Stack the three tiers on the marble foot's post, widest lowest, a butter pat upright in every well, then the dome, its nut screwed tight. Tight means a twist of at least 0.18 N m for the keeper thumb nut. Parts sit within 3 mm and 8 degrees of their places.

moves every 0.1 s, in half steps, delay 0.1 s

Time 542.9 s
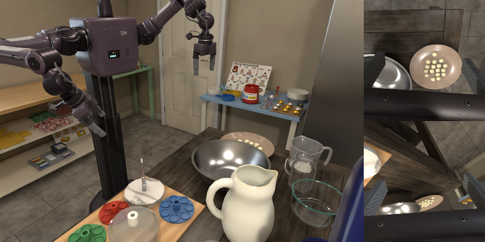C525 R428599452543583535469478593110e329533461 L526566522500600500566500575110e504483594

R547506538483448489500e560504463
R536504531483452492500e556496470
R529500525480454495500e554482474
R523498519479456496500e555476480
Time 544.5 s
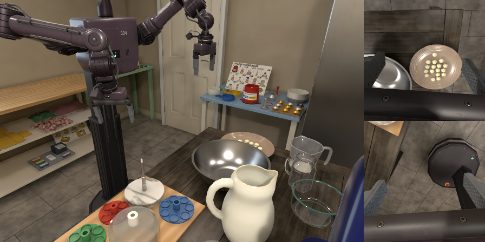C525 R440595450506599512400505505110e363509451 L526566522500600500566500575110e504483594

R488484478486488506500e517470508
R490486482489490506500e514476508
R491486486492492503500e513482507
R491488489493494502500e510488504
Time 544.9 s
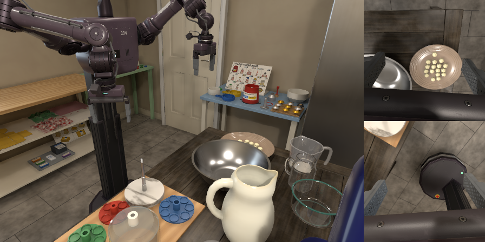C525 R437592444501600503400501496110e365503453 L526566522500600500566500575110e504483594

R496492493496496502500e511490502
R497496497497498503500
hold
hold
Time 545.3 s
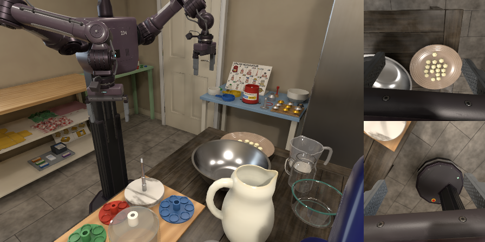C525 R436591442500600500400500493110e366501454 L526566522500600500566500575110e504483594

hold
hold
R497498506
R497496506
hold
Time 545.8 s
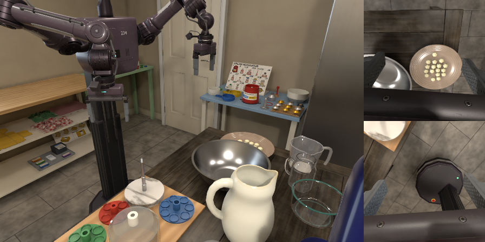C525 R436591443500600500400500494110e366500454 L526566522500600500566500575110e504483594

R499498504
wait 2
B502500500
B507500498
B515499496
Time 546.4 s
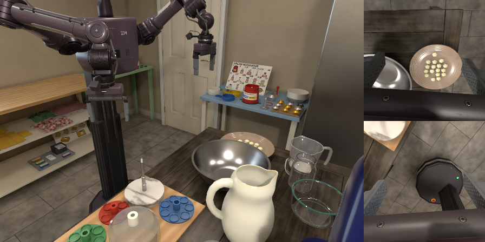C525 R436591443500600500400500494110e366500454 L526566522500600500566500575110e504483594

B523499495
B530499494
B535498492
B539498491
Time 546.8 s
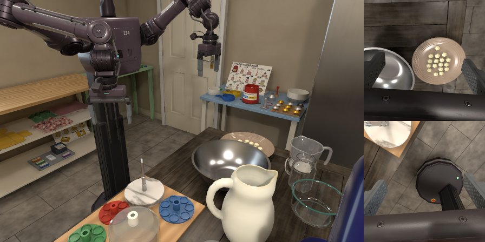C525 R441590436500600500400500495110e372500448 L532566513500600500567500574110e512483585

B542498490
B542498490
B541498491
B539498491
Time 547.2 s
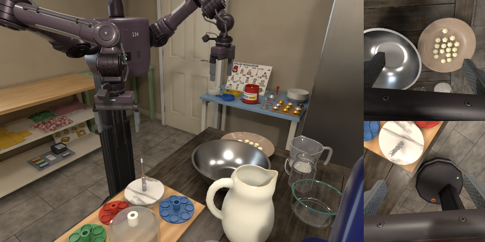C525 R449591423499600500400499498110e380500436 L542566498500600500569500572110e525483569

B535498492
B530498493
B524499495
B516500496
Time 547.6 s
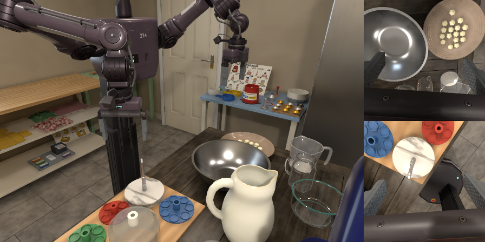C525 R458591408499600500400499501110e388500425 L553566481500600500571500570110e536483555

B508500498
hold
hold
hold
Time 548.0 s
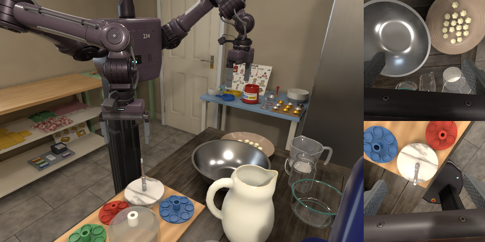C525 R460591405500600500400500501110e389501422 L556566477500600500572500570110e539483551

hold
hold
hold
hold
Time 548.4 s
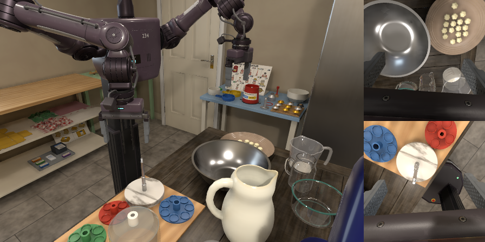C525 R460591405500600500400500501110e390500422 L555566477500600500572500570110e539483551

hold
hold
R507498501496482499460 L502498510501518501500
R520500497490462499460 L507500512503540503500
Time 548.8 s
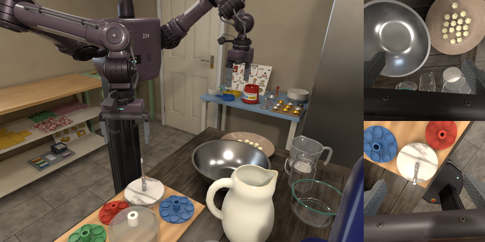C525 R460591405500600500400500501110e390500422 L555566477500600500572500570110e539483551

R529500492487444499460 L513500515504560504500
R538498492484428496500 L518500519506574503500e480484484
R542496493484422491500e504514493 L518500522507580501500e478484482
R542496493484420488460e493532488 L516498524507584501500e488494483
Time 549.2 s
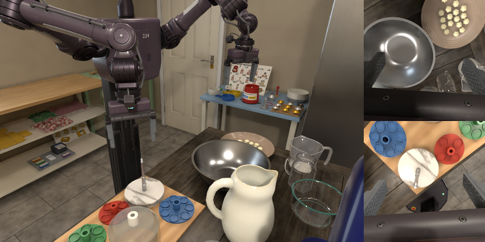C525 R466591403503600491408499460102e394499422 L558566480498600504594500533110e537481550

R539498493485420486460e487536488 L516496524507584498500e488494483
R544498494488420483462e487530491 L518498522508582497500e493496488
R545498496491420483500 L519500521508582497500e494496492
R547496497492418482500e493526493 L522500521507584496500e499498501
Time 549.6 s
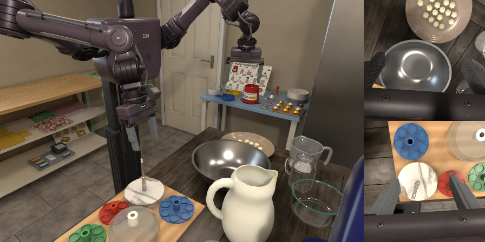C525 R476591401520597488449500414070e390505420 L563566484504599510595500469110e534478549

R545500501495418482500e498530490 L523500522505584494500e503502511
R544508503499420480500e512520493 L522498521505582494500e508502518
R543520504502420480500 L520498519504582493500e515506525
R538538503504420481500 L520498519504584493500e524514536
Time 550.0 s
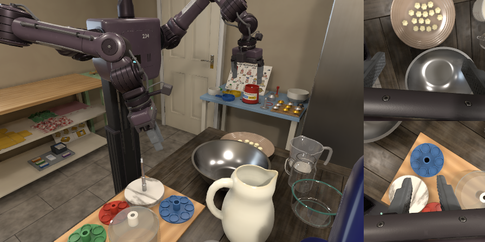C525 R486591401537593504509500400035e389510418 L568566488514599509557500418110e535478553

R535564503507424484500e570538484 L522500518503584491500e523516543
R531586505508434486500 L523502516500582492500e524520550
R523598505507452490500 L519506515500582492500e532532557
R514602505504466493500 L516512515498584493500e537546562
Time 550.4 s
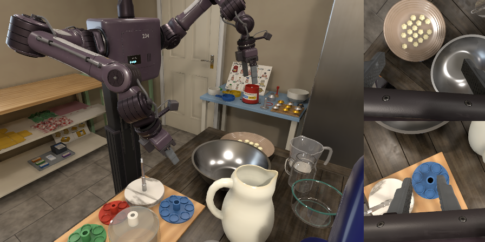C525 R494605401538587531562501421035e403517416 L572566491523597499496500400110e540481564

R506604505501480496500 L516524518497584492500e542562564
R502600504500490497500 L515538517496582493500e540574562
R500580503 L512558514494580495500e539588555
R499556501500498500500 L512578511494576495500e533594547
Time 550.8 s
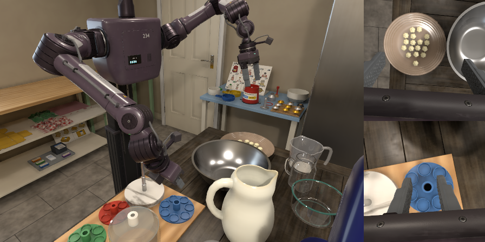C525 R497629401535585540575500434035e416529416 L576572494522596482437500423110e548494580

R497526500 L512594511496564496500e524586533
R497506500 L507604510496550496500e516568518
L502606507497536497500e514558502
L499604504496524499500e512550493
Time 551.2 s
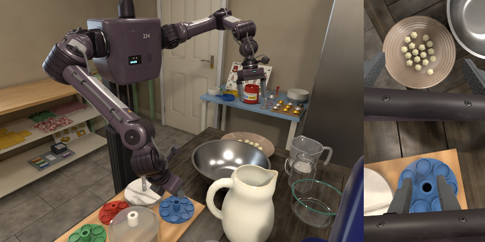C525 R497636401534585540576500435035e420534416 L579593496512594470407500462110e553513589

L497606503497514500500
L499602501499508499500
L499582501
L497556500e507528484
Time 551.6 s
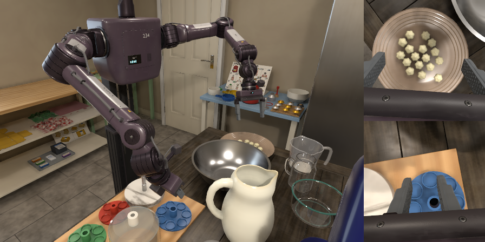C525 R497636401534585540576500435035e420534416 L580617497509594467403500475110e556522587

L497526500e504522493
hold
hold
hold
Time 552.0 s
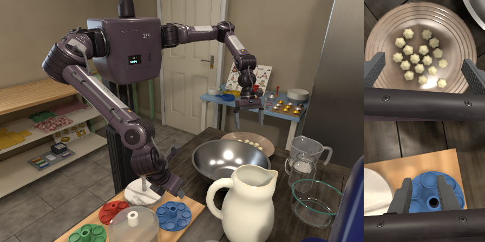C525 R497636401534585540576500435035e419534416 L580624497509594467403500475110e556526586

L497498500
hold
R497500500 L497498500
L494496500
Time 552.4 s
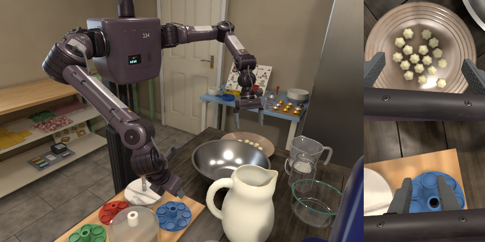C525 R497636401534585540576500435035e420534416 L580624497509594467403500475110e556526586

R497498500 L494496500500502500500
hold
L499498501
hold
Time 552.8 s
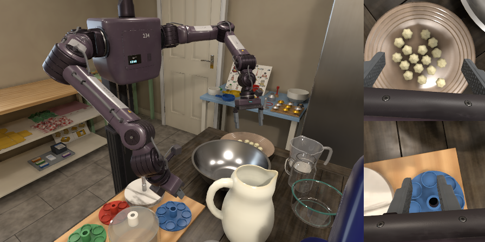C525 R497637401534585540576500435035e420534416 L579624497509594467403500476110e556526586

R496498493
R489498479
R486498471
R488498469
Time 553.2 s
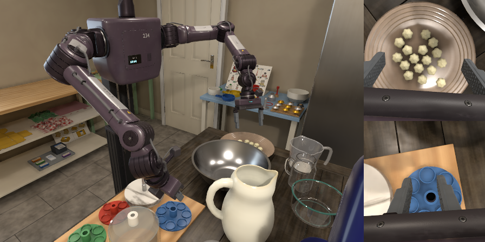C525 R496636398534585540576500435035e420534417 L579624497508594467403500476110e556526586

R491498478
R494500492
hold
hold
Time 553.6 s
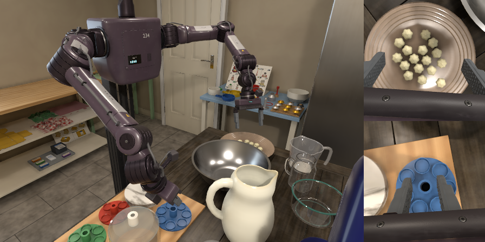C525 R495637393534585540576500435035e422535417 L579624497509594467403500476110e556526586

hold
hold
R499494501499516499500
R499490501499536499500
R497486500500556500500
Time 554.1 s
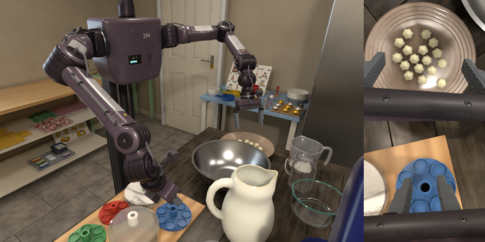C525 R495636393538585536570499428035e420535416 L580624497508594467403500476110e556526586

R497482500500570500500
R497482497501578499500
R498486496501580499500
R500498497500580500500
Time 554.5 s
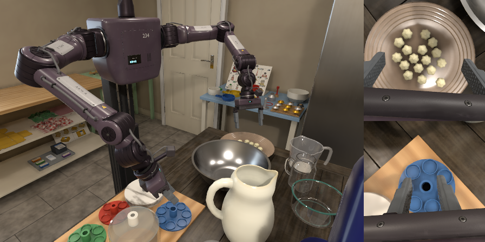C525 R495633393552585512522500402035e401536415 L579624497509594467403500476110e556526586

R503510497499580499500
R500516497499580499500
R497514497500574500500
R497510500500556500500
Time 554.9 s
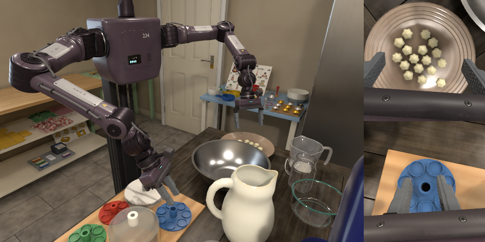C525 R495635392549585480462500408035e394540415 L579624497508594467403500476110e556526586

R496506502500538500500
R497502500500520500500
hold
R497498500
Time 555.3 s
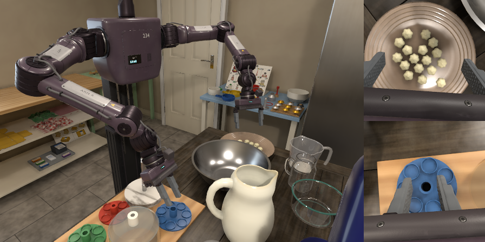C525 R495637392543585469440500420035e397543416 L579624497508594467403500476110e556526586

hold
R496500502e510496498
R497516500
R499530501
R497536503
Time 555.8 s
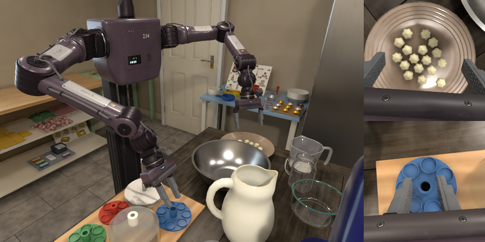C525 R495638392543585469440500420035e398542415 L579624497509594467403500476110e556527586

R497534500
R497530500
R497522500
R499510501
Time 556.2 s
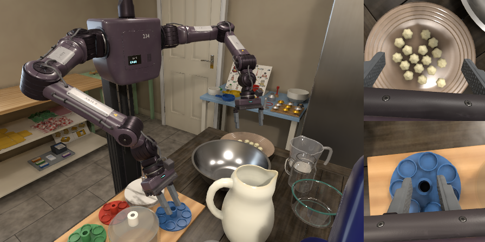C525 R495646392543585469440500420035e400546416 L579624497509594467403500476110e556526586

R499502501
hold
R497498503500500500485
hold
R497500500
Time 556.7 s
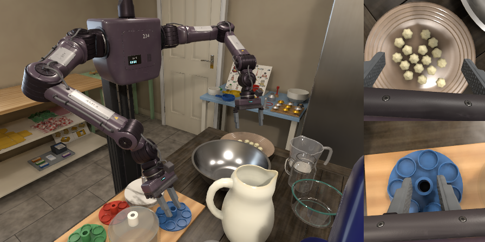C525 R495648392543585469440500420035e400547416 L579624497509594467403500476110e556526586

hold
hold
hold
hold
R499498501499500501494
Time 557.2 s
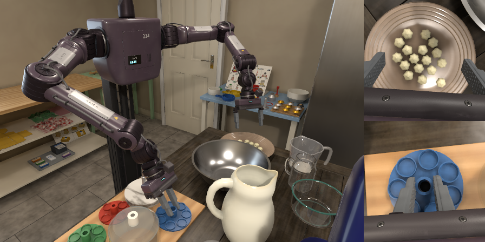C525 R495648392543585469440500420025e400547416 L579624497509594467403500476110e556526586

hold
hold
R499476501
R497448503
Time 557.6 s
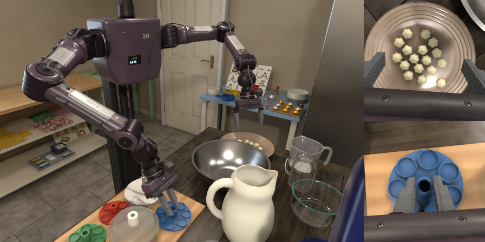C525 R495648392542585468440500420024e401547416 L579624497509594467403500476110e556526586

R500418506499498499500
R502402518500496500500
R511404543500490500500e493460496
R521422571500484500500
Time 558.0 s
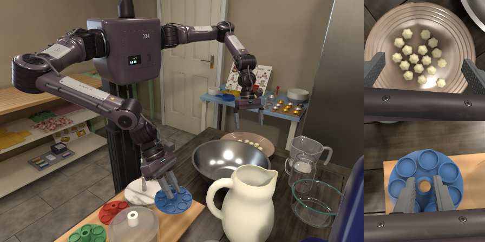C525 R495632393543585469442500419024e396540415 L579624497509594467403500476110e556526586

R528452592500480500500
R532478604500476500500
R535492609500474500500
R533498611501474499500
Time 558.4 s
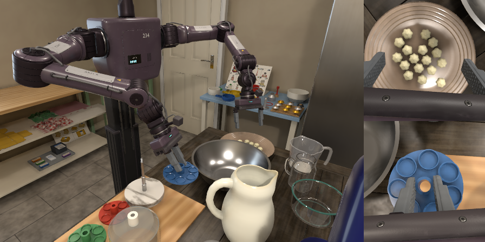C525 R502620415548585476457499410024e398536415 L579624497508594467403500476110e556526586

R532500612501476499500e551502498
R531500614500476500500
R530498611500474500500
R530500611501474501500
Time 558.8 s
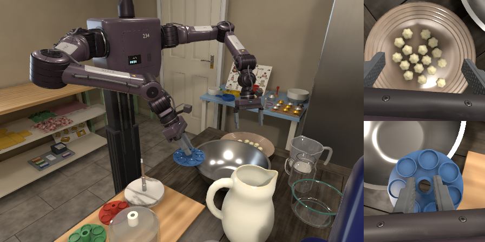C525 R510620441552585486475499403024e409537415 L579624497509594467403500476110e556526586

R530500611500474500500
R530500611500474500500
R529500609501474499500
R529500609501476499500e573508527
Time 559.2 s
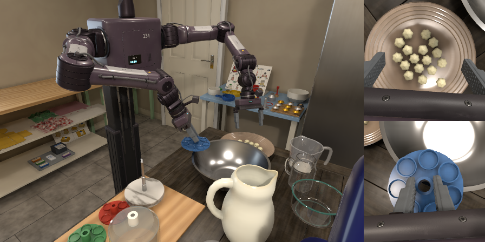C525 R517621465553585497495500400024e424540418 L580624497508594467403500476110e556526586

R529502609500476500500
R529508607500476500500
R526528601501476499500
R521550588501478499500
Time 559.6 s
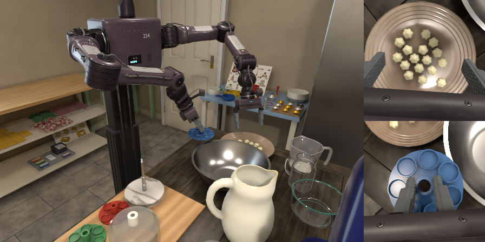C525 R525623490552585507514500401024e441543426 L580624497508594467403500476110e556526586

R515572563500486500500
R507586539500492500500
R501574517500494497500
R497552503
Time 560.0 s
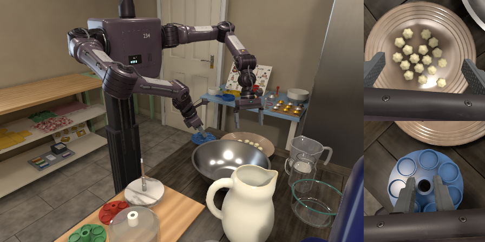C525 R528640503551585513524500403024e450552435 L580624497508594467403500476110e556526586

R494526497500500500500
hold
hold
hold
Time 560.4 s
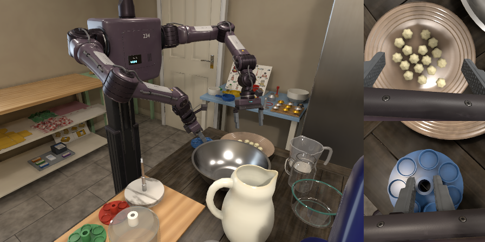C525 R528645503551585513525500403024e450556437 L579624497508594467403500476110e556526586

R499512499
R499522499
R496522499
R496518499500500500511
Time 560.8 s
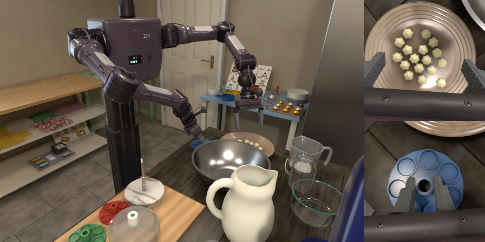C525 R528648503551585513525500403024e450557437 L580624497508594467403500476110e556526586

R497510500
hold
R496500502
hold
hold
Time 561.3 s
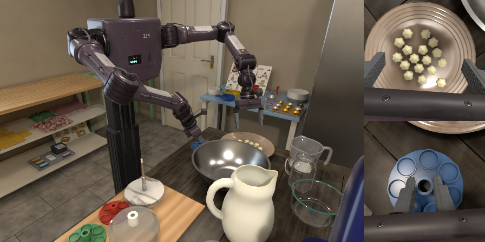C525 R528650503551585513525500403024e450558438 L579624497508594467403500476110e556526586

hold
hold
R497472500 L488498507506486503460
R496444499 L478498518513468504460
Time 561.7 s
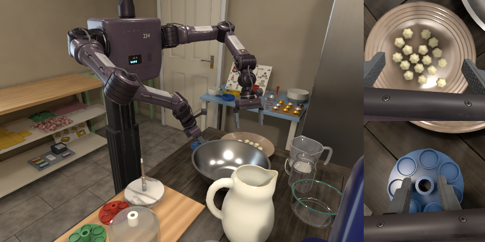C525 R528650503551585513525500403035e450558438 L579624497509594467403500474110e556526586

R494420495e499458480 L466500528520452508460
R490404488e495450476 L454502537525438515500
R479402472e478448463 L449516540526432519460
R466414454e460452457 L449534537523432519460
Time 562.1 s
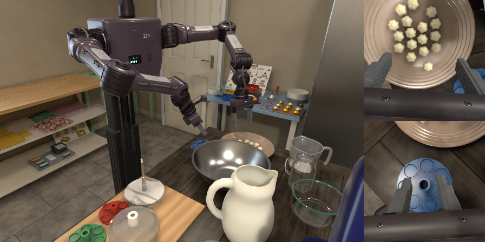C525 R527631501551585513525500403035e449550434 L572625504509599486422499438084e557526582

R454438435e440454450 L460562528518448516460
R444460423 L472582518510466512467
R439480416 L485574510504482507500
R436496413 L493550504
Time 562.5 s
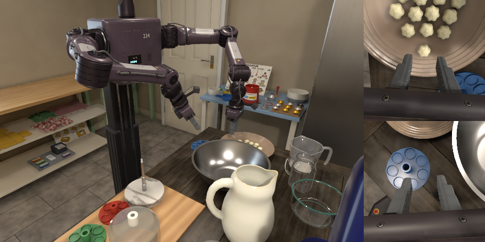C525 R516619485551585513525500403035e436540423 L564640509500600500448500415030e558531573

R436502413 L496524502
R436500413
R436502413
R436502413
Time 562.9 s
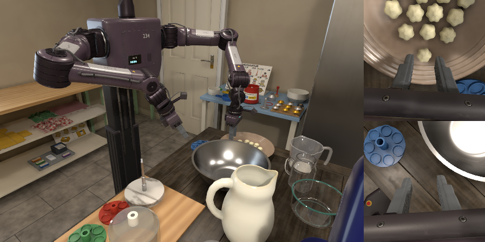C525 R503619465551585513525500403035e411537415 L564645509500600500449500414030e558534572

R438502411
R441502417e410486509
R453502434e440488512
R467500456e459494508
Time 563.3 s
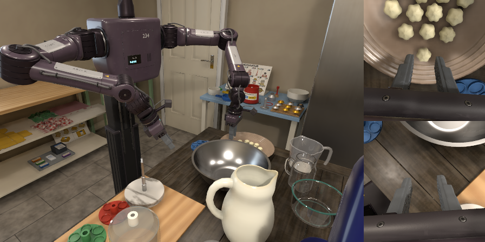C525 R490619446552585513525500403035e388534416 L564645509500600500449500414030e558534572

R482500478500500500500e482498505
hold
hold
hold
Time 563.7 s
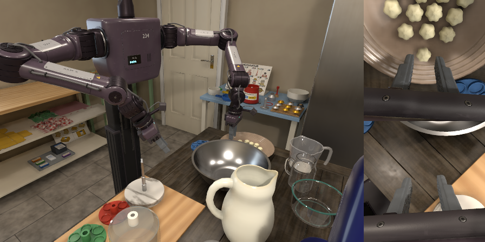C525 R486620442552585513525500403035e382534417 L564645509500600500448500414030e558534572

hold
hold
L499514501
L499532501
L499534501e499512480
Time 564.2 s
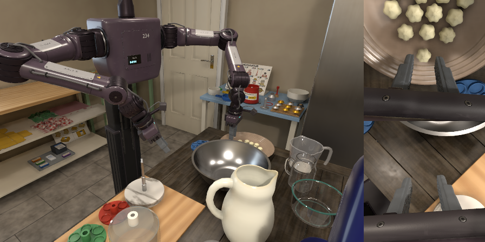C525 R487620442551585513525500403035e382533417 L564646509500600500449500414030e558535571

L499526501500498500497e499508480
L499512501
L499504501
hold
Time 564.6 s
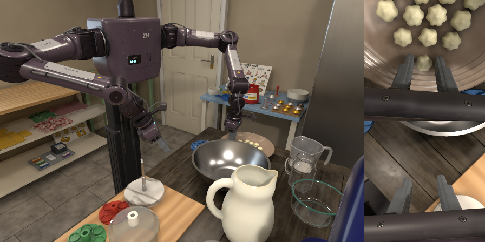C525 R487620442551585513525500403035e382533417 L564652509500600500449500414029e558537568

L499498501500500500497
hold
L499498501500500500497
hold
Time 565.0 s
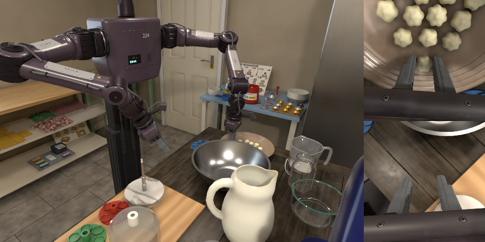C525 R487620442551585513525500403035e382533417 L564653509500600500449500414024e558537568

hold
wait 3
L499498504
hold
hold
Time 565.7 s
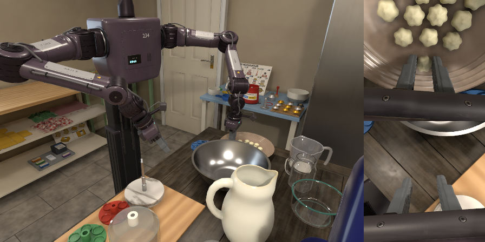C525 R487620442551585513525500403035e382533417 L564652510500600500449500414022e558537569

hold
L497476500
L492452500500502500500
L470452500500510500500
L442468498500518500500
